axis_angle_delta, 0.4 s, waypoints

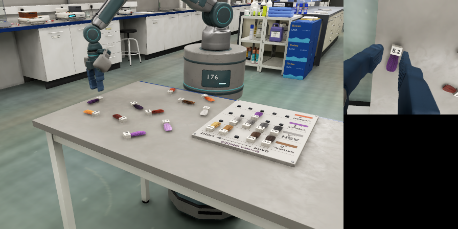R 336 -560 60, 4 6 -100, 56 83 7, 35. Base. Camera 1616 -144 478, -92 -6 -39, -6 100 0

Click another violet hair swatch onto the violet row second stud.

position: 0.5 0.6 -4.6; rotation: 0.63 -0.34 0.70 0.7
base: 0.0 0.0 0.0
